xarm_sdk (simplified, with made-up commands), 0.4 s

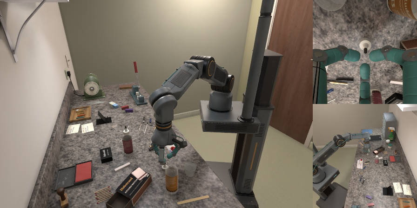R 371 586 54, 0 0 -100, 91 42 0, 18, tips 0 -17 133, 15 8 133, -14 9 133. Camera 301 1149 559, 15 -90 -42, -99 -14 -4
arm.set_servo_cartesian([370.9, 585.9, 54.4, -179.9, 0.1, 114.5])
arm.set_gripper_position(108)
arm.move_thumb(0.0, -17.2, 132.5)
arm.move_index(14.9, 8.3, 132.6)
arm.move_middle(-14.5, 8.7, 132.6)

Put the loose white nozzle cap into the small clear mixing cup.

arm.set_servo_cartesian([369.9, 586.8, 33.2, -179.9, 0.1, 114.5])
arm.set_gripper_position(109)
arm.move_thumb(0.0, -17.3, 132.6)
arm.move_index(14.6, 8.9, 133.1)
arm.move_middle(-14.6, 9.4, 132.6)
